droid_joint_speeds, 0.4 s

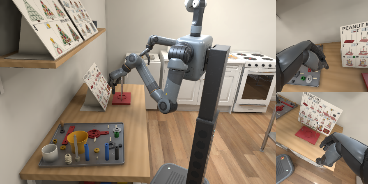R joints 24 72 -20 116 88 -73 13, 514 -256 273, -32 13 -94, 83 51 -21, 40, tips 17 18 124, 26 75 125, 6 75 124, -15 75 121. L joints -3 13 -16 135 -21 -100 73, 475 269 256, 29 -16 -94, -55 -84 -3, 11, tips 17 -33 124, 25 -61 125, 6 -59 125, -13 -54 121. Torso joints 838. Base. Camera -257 1271 739, 44 -81 -40, -87 -49 3

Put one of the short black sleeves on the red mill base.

[0.00, 0.00, 0.00, 0.00, 0.00, 0.00, 0.00, 0.58, 0.000, 0.000, 0.000, 0.000, 0.000, 0.000, 0.000, 0.000, 0.000, 0.000, 0.000, 0.000, 0.63, -0.03, -0.43, -0.34, 0.06, -0.27, 0.18, 1.00, 0.000, 0.000, 0.000, 0.000, 0.000, 0.000, 0.000, 0.000, 0.000, 0.000, 0.000, 0.000, -0.002, 0.000, 0.000, 0.000]
